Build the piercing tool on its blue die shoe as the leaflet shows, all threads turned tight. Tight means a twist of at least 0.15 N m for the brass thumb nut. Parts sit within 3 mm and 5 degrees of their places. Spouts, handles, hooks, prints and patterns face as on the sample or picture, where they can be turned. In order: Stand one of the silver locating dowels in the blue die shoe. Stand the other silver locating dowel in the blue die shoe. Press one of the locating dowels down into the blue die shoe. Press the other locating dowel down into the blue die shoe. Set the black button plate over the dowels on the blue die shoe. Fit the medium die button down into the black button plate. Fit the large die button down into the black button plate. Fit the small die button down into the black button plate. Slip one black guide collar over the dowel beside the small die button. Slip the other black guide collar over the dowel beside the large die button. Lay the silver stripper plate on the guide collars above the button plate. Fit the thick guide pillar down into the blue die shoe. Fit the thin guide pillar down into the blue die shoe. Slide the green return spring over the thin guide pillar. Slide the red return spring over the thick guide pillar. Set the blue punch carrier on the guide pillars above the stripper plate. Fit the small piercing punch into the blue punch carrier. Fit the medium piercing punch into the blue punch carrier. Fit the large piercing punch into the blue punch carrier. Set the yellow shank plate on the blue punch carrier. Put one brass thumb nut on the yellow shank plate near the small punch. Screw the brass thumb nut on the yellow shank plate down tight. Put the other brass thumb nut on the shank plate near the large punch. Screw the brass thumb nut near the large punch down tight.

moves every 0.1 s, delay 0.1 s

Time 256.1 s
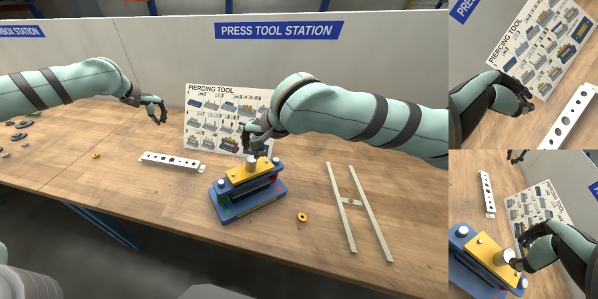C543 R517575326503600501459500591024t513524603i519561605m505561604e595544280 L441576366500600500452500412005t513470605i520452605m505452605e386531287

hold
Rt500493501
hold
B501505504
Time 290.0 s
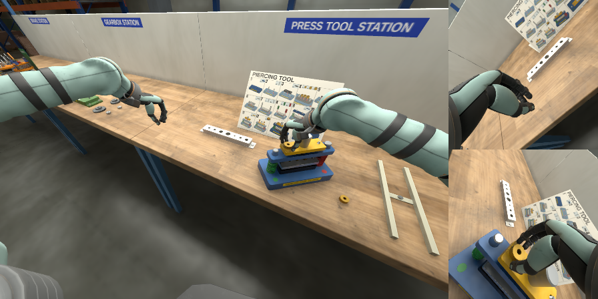C543 R551590349500600501470499595034t510515604i520561605m504561605e608557271 L441576366500600500452500412005t513470605i520452605m505452605e385531287

Rt502500500
R501493498i500501500
R502482497
R508471494500499500500
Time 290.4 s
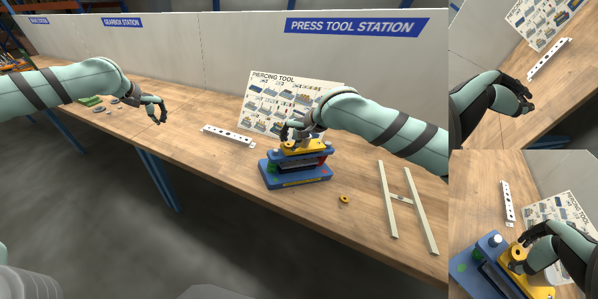C543 R551587348500600501470499595037t512514604i520564605m505564605e608555271 L441576366500600500452500412005t513470605i520452605m505452605e385531287

R518464488500498500500
R529469481500497500500
R539482475500495500500
R545497472499495500500
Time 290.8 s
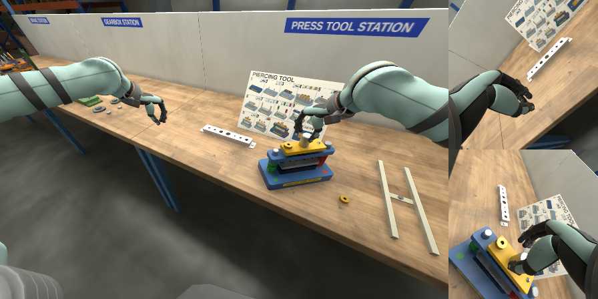C543 R561576342500600501467499594037t512514604i520564605m505564605e613549266 L441576366500600500452500412005t513470605i520452605m505452605e386531287

R546509471499495500500
R543519472499495500500
R540526474499496500500
R537532477500496500500
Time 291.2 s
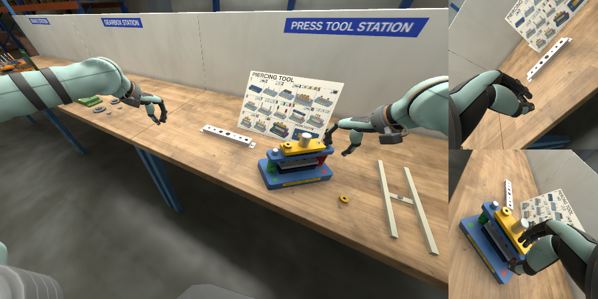C543 R582583329500600500459499591037t512514604i520564605m505564605e627552245 L441576366500600500452500412005t513470605i520452605m505452605e385531287

R533537479500496500500
R529541481499497500500
R524545484499497499500
R519546488500498499500
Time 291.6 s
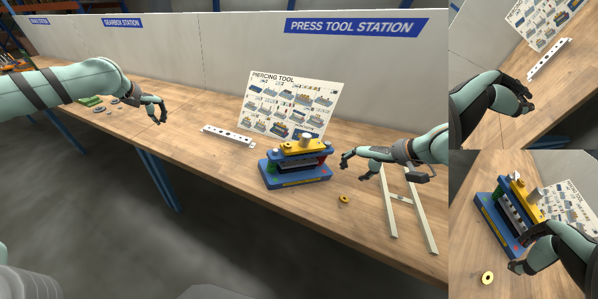C543 R594599322499600500454500589037t512514604i520564605m505564605e630557234 L441576366500600500452500412005t513470605i520452605m505452605e385531287

R513544491
R507537494500499500500
R503527497
R500516498
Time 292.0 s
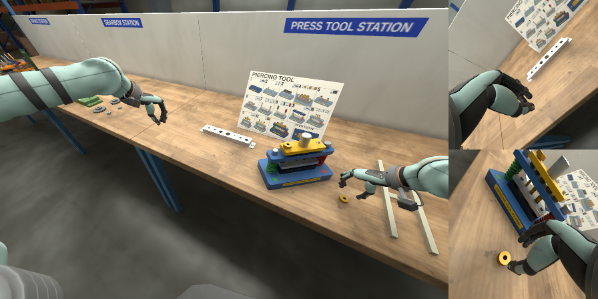C543 R599619319500600500452500588037t512514604i520564605m505564605e631566229 L441576366500600500452500412005t513470605i520452605m505452605e385531287

hold
hold
hold
R500499499
R500500499
